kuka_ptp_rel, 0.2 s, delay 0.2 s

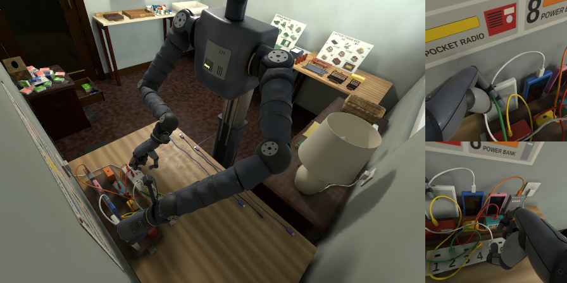R joints 36 12 -71 100 -4 -91 111, 497 30 159, 21 31 -92, 83 -56 0, 15, tips 17 26 106, 17 68 107, 6 44 74, -10 41 66, -21 39 60. L joints 73 38 -108 69 89 -10 35, 662 168 148, 2 -46 -89, -99 9 -7, 0, tips 8 -53 118, 21 -27 114, 6 -45 63, -10 -43 56, -22 -42 51. Torso joints 886. Base. Camera 708 497 856, -56 -42 -72, -69 71 12

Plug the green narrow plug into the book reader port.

R: PTP_REL {A1 -0.01, A2 -0.01, A3 -0.02, A4 0.08, A5 -0.04, A6 -0.09, A7 0.01}
R: GRIP(14.7)
L: PTP_REL {A1 -3.26, A2 1.04, A3 5.43, A4 2.10, A5 -19.51, A6 -2.86, A7 17.75}
L: GRIP(0.4)
L: SET_index({index_x 0.2, index_y 0.4, index_z -0.9})
